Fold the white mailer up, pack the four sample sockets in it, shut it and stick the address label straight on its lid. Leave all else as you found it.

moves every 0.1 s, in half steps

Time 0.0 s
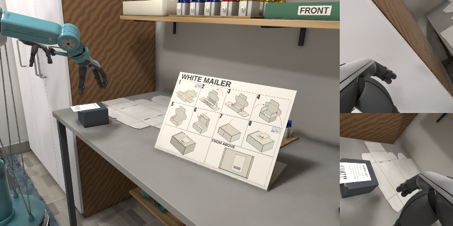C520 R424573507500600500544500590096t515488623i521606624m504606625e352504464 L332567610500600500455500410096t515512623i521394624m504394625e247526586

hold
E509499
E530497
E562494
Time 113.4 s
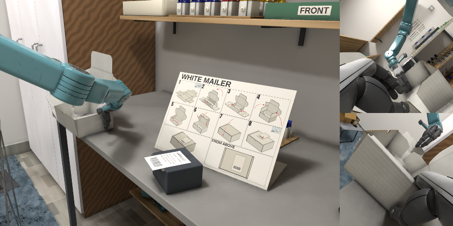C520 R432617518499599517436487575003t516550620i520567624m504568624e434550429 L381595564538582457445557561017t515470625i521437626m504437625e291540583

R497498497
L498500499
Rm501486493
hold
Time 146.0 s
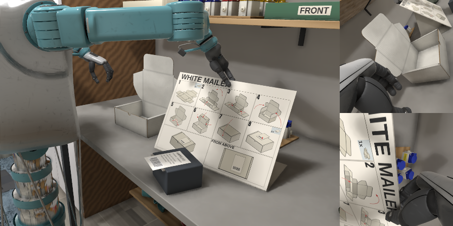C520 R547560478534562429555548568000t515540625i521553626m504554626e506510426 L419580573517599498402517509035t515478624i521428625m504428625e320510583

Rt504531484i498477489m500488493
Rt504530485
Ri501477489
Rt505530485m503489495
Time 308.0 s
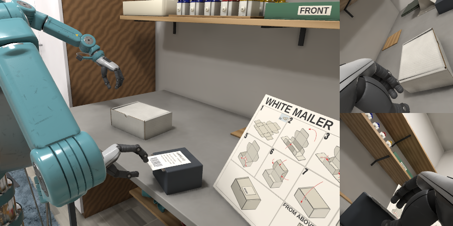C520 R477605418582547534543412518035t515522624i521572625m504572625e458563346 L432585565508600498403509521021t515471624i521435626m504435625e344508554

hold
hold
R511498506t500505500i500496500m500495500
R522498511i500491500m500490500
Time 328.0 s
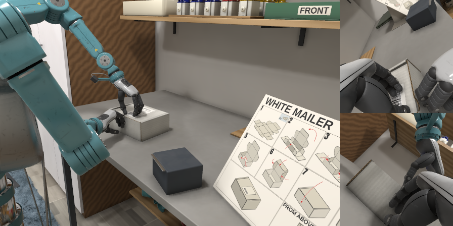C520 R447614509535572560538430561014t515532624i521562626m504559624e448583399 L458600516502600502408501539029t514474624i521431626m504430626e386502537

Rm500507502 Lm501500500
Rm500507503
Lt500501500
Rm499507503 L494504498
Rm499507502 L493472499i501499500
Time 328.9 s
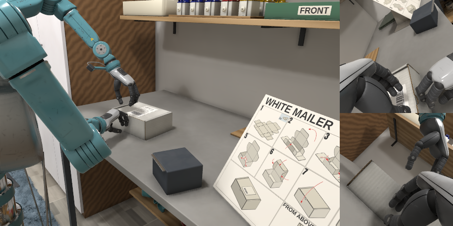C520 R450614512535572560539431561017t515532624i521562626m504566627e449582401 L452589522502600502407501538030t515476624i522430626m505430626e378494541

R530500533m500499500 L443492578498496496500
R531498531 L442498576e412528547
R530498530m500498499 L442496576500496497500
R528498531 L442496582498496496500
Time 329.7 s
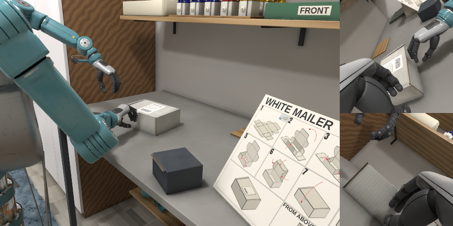C520 R457611517535572559538431562015t515532624i521562626m505562625e453579404 L429587554507600499406507533030t515476624i522431626m505430626e341508554

R511462405486484501500e568474406 L446496572500496497500
R532460399480478502500e584450398 L469498544
R542460397477476502500e590428398 L490500515
R547460393477476502500e584408398
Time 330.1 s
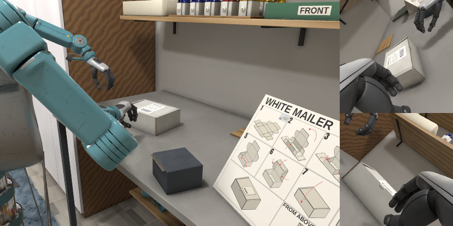C520 R462603496527580554529440574016t515532624i521562626m505562625e468570384 L421586564508600499405508531030t515476624i522431626m505430626e334511554

R545460392477474502500e573396399
R544460394476474501500e559386401
R544464394475474502500e542380405
R543468392476474504500e524378408
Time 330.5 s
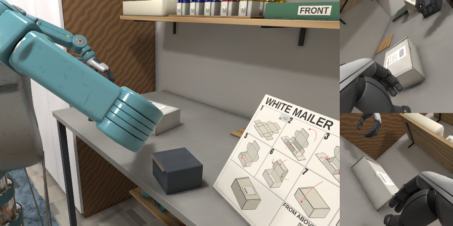C520 R471595474517588544515454587016t515532624i521562626m505562625e481547364 L421586564508600499405508531030t515476624i522431626m505430626e334511554

R540476393476474504500
R533486398477476502500
R528494406480478502500
R524498418483482502500
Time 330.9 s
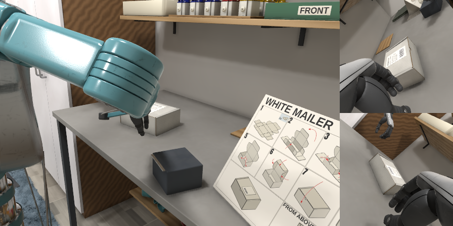C520 R477592452509594532499468595016t515532624i521562626m505562625e481526348 L421586564508600499405508531030t515476624i522431626m505430626e334511554

R519498433486486501500
R516500443487488503500
R515502447487490503500
R516502446489490501500
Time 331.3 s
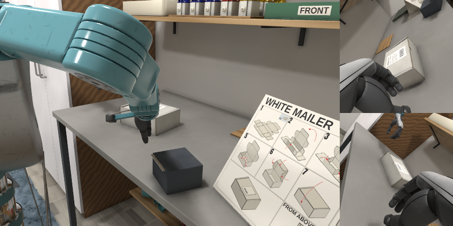C520 R481592439506597524491476597016t515532624i521562626m505562625e477517341 L421586564508600499405508531030t515476624i522431626m505430626e334511554

R518502432486486501500
R521502416483480502500
R522500404480476502500
R526500394477476502500
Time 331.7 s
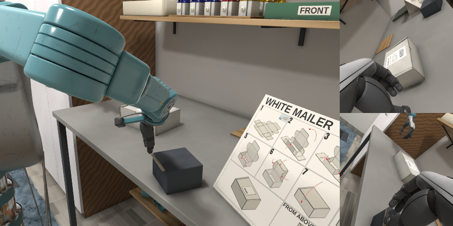C520 R485592422503599514479487597016t515532624i521562626m505562625e469518332 L421586564508600499405508531030t515476624i522431626m505430626e334511554

R528500388477476502500e464500465
R529502384477474502500
R522504411480480502500
R512502458
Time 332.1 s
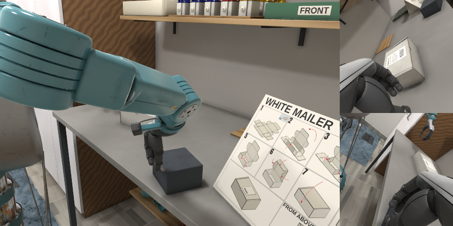C520 R490592400501600500464500593016t515532624i521562626m505562625e462518326 L421586564508600500405508531030t515476624i522431626m505430626e334511554

hold
R501500498
hold
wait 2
R498500499
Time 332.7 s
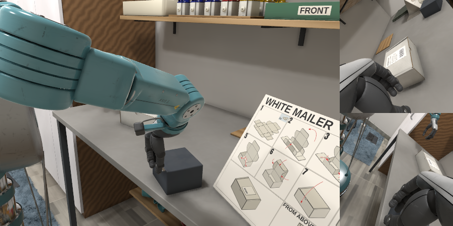C520 R490592399500600498463502593016t515532624i521562626m505562625e462518326 L421586564508600500405508531030t515476624i522431626m505430626e334511554

R500500497
R500500497
hold
hold
hold
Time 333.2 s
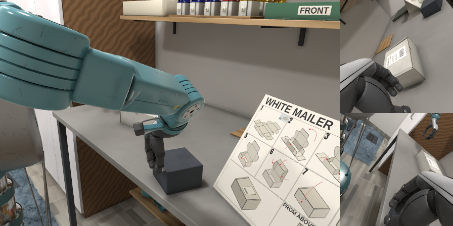C520 R490592398500600498463502593016t515532624i521562626m505562625e461518326 L421586564508600500405508531030t515476624i522431626m505430626e334511554

Rt500490502i501513501m499505501
Rt499468501i501537497m499524501
Rt499448493i501555488m499549494
Rt498448485i499547484m500553487
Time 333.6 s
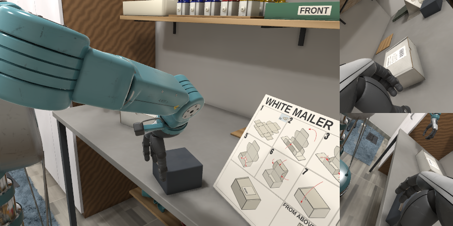C520 R490592398500600498463502593096t514492623i522608620m503599624e461518326 L421586564508600500405508531030t515476624i522431626m505430626e334511554

Rt500463481i499528486m501541483
Rt498481487i500515490
Rt501493493m500510493
hold
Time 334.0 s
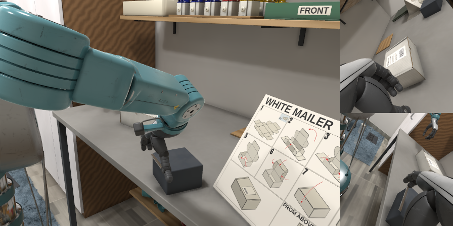C520 R490592398500600498463502593096t514465607i521629607m504629609e462518326 L421586564508600500405508531030t515476624i522431626m505430626e334511554

Rt502499498i500501499 B501501500
B509504500
B523510499
B536517498
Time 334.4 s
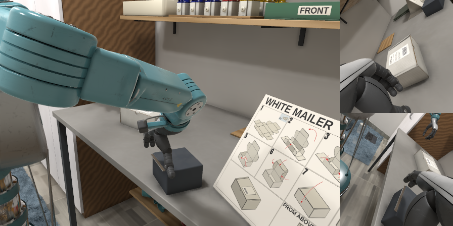C520 R493592404501600499463502593096t515464606i521630607m504630608e463518330 L424586569508600500405508531030t515476624i522431626m505430626e336511559

B546521497
B550523497
B548522497
B540519498
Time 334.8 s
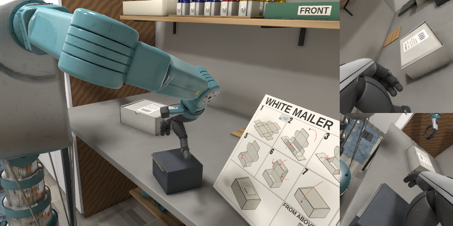C520 R503593424500600498464502593096t515464606i521630607m504630608e472518350 L436587591508600499406508532030t515476624i522431626m505430626e347511579

B529513499
B514507499
hold
hold
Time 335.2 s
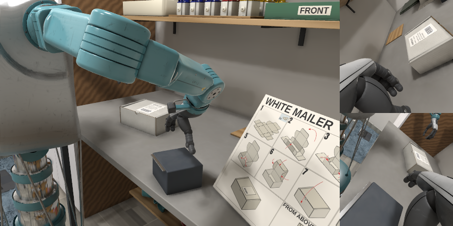C520 R505592429500600498464502593096t515464606i521630607m504630608e476518358 L439586596508600499406508532030t515476624i522431626m505430626e351511588

hold
hold
hold
hold
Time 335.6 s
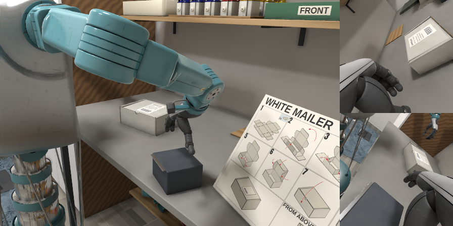C520 R505592429500600498464502593096t515464606i521630607m504630608e476518357 L438586596508600499406508532030t515476624i522431626m505430626e351511587

R496524499503498500500t500501501i500499501m500499501
R493548502504494501500t500504505i500495504m500495504
R496554502t500504505i500495504m500495504
R499544502i500496504m500495504
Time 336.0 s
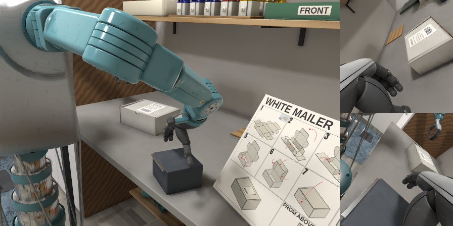C520 R504601430500600500462500592096t515467610i521625611m504626612e478518359 L439586596508600499406508532030t515476624i522431626m505430626e351511587

R498540499t500503503i500496504m500496504
R498536499t500503502i500496503m500496503
R500522500t500503502i500497502m500497502
Rt500503501i500498501m500499500
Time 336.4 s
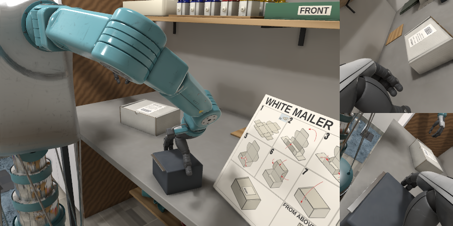C520 R504607430500600500462500592096t515471613i521621614m504622615e481519362 L439586596508600499406508532030t515476624i522431626m505430626e351511587

Rt500510505i500491504m500496501
R500500500t500502501i500501500m500501500
Rt500507504i500495503m500497502
Rt500497499i500504498m500498503
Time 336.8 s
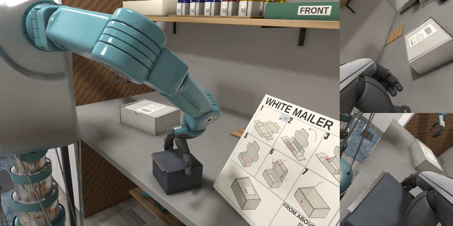C520 R504607430500600500462500592096t515478617i521617617m504620616e482518362 L439586596508600499406508532030t515476624i522431626m505430626e351511587

Rt500502501m500492506
Rt500508505m500489508
Rt500510506m500490506
Rt500507504m500501499
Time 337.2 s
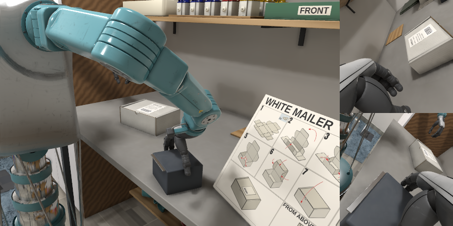C520 R504607430500600500462500592096t515480620i521621614m504614623e481518362 L438586596508600499406508532030t515476624i522431626m505430626e351511587

Rt501508502i500492504m500494500
Rt502522504i499484506m500487501
Rt502533505i499478507m500482503
Rm500482503
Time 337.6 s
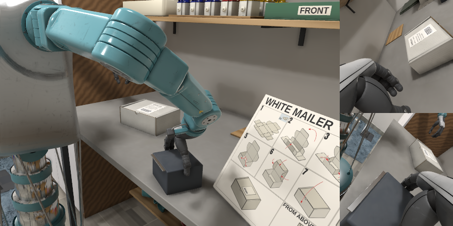C520 R504607430500600500462500592096t516485620i521615617m504614621e482519362 L439586596508600499406508532030t515476624i522431626m505430626e351511587

Rt501531505i500481506m500480503
hold
hold
Rm500481503
hold
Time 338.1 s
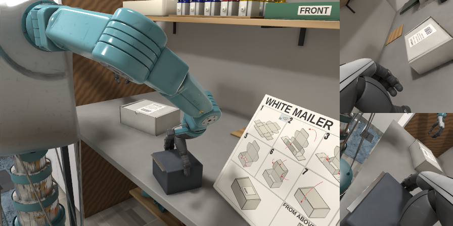C520 R504607430500600501461499592096t515484620i521614618m504613622e482519362 L439586596508600499406508532030t515476624i522431626m505430626e351511587

R494500508
R482500522498500499500
R467500538
R453500555497498500500t502536506i500484504m500486502
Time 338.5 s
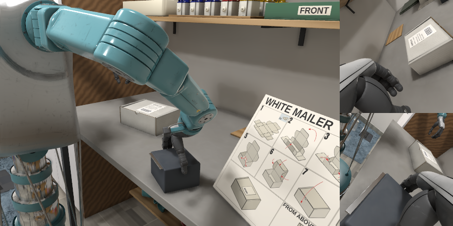C520 R501607433500600501462499592096t515481619i520611619m503610623e482518362 L439586595508600500406508532030t515476624i522431626m505430626e351511587

R444500566
R441500570498496499500
R438502573
R437502575
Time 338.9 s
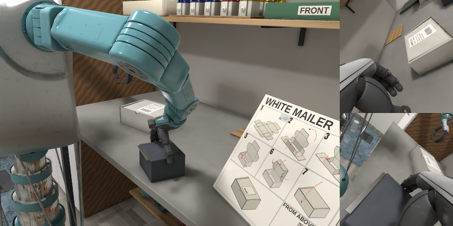C520 R491607446500600501460499592096t516481619i520611619m503610622e487519367 L439586595508600500406508532030t515476624i522431626m505430626e351511587

R437500575497496500500
R437500575
R437500575
R438500573500496500500
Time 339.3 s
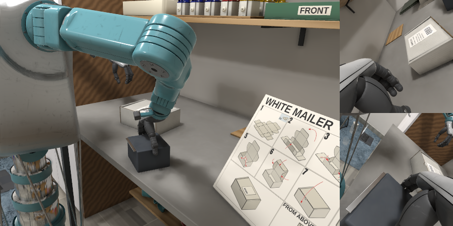C520 R479607460500600500459500591096t516482620i520612618m503612622e495520377 L439586595508600500406508532030t515476624i522431626m505430626e351511587

R438500573
R437500575
R437500575
R437500575499496502500
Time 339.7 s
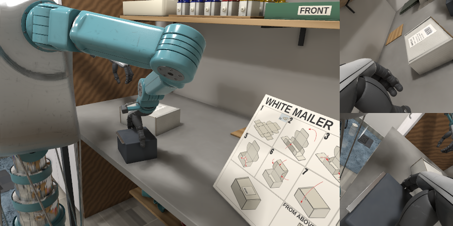C520 R468607474500600500458500591096t517482620i520612618m503612622e501525391 L439586595508600500406508532030t515476624i522431626m505430626e351511587

R437500575
R437500575500496500500
R437500575
R437500575500496500500
